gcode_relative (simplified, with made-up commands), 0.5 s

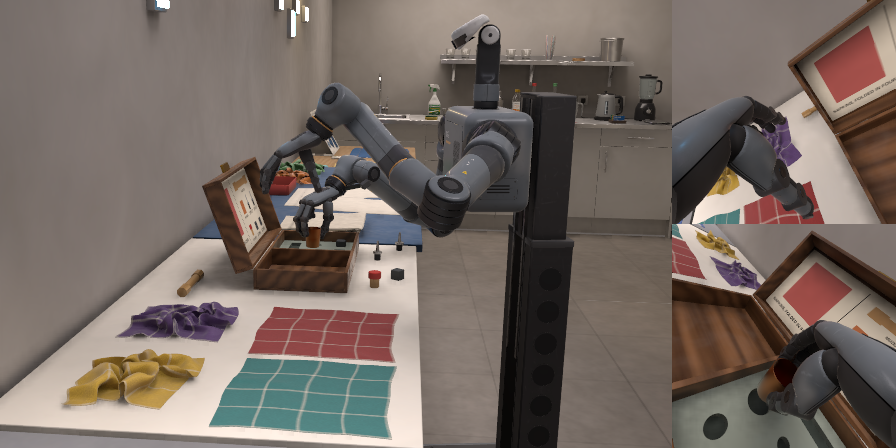R 486 -96 939, 15 19 -97, 86 45 22, 35, tips 17 19 123, 26 72 124, 6 70 125, -14 43 56. L 545 213 1118, 0 0 -100, -100 0 0, 96, tips 17 13 122, 29 -106 123, 6 -107 125, -18 -107 121. Base. Camera 555 1973 1415, -6 -98 -21, -100 6 1

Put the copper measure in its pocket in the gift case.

T1 G91 G1 X0.3 Y-1.2 Z-8.5 A0.0 B0.0 C0.0 S20.2
